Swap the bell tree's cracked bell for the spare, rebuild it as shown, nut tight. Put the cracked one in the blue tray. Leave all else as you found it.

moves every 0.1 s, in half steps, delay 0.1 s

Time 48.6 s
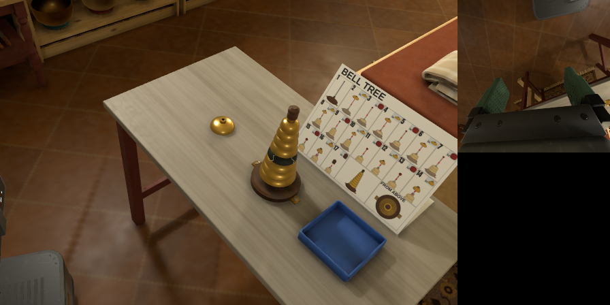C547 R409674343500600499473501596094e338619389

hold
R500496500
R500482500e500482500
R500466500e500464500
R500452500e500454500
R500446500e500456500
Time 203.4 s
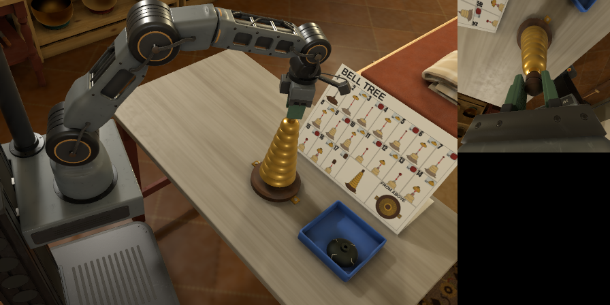C547 R556675448501600500494500400028e473613430

R498500501500500500500
hold
hold
R499500503
hold
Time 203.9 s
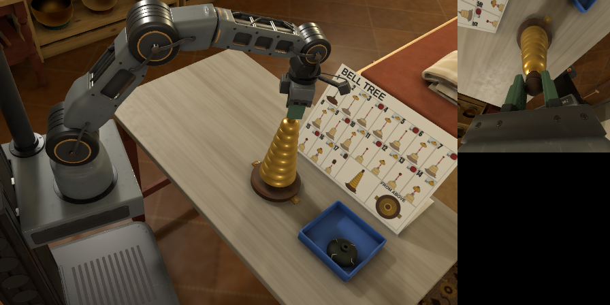C547 R556675448501600500494500400028e473613430

R499500503500500500505
R499500503500502500500
R498502501500504500500
hold
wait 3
R499502503500546500500
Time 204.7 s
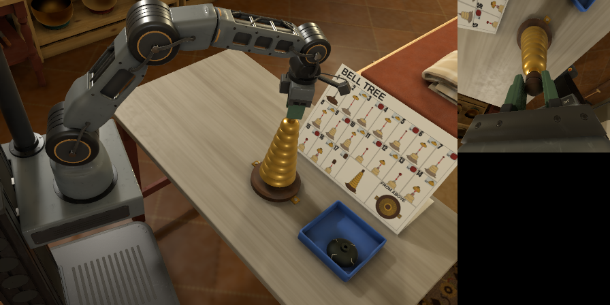C547 R556675448502600500492500400028e473613430

R499502503501592502500
R499502503503614501500
R499502503503616501500
R499502503502616499500
R499502503502616499500
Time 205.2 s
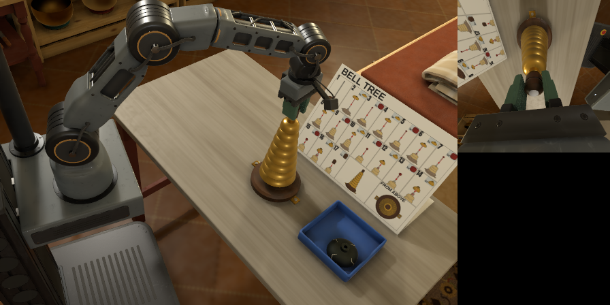C547 R556675447501600500416501446028e473613430

R501502502503616501500
R501502504503616501500
R501502504502616499500
R501502504500616500500
R501502504503616501500
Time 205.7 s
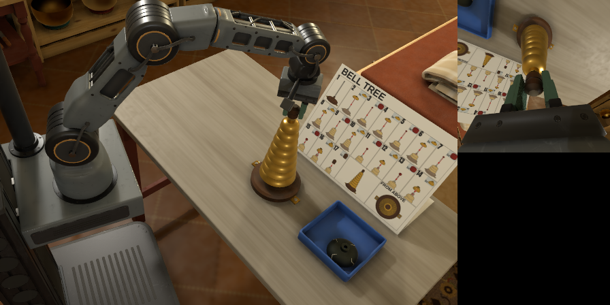C547 R555675447501600499410502544028e473613430

R501502504503616501500
R501502504502616499500
R503502503503616501500
R503502503503616501500
R503502501502616499500
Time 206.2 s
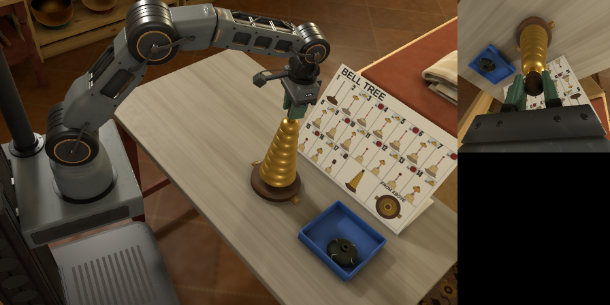C547 R555675448501600499492501600028e473613431

R503502501502616499500
R503502501502616499500
R503502501502616499500
R503502501502616499500
R503502501504616499500
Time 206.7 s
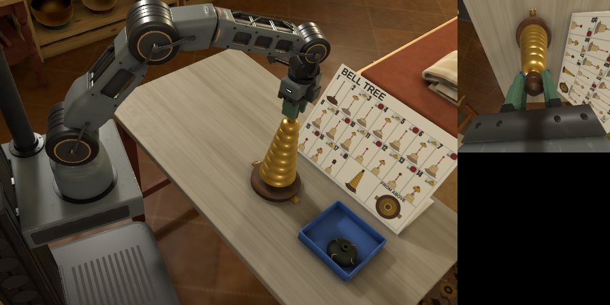C547 R555675448501600499581500558028e473613431

R502502499504616499500
R502502499502616499500
R502502499500616500500
R502502499500616500500
R502502499502614499500
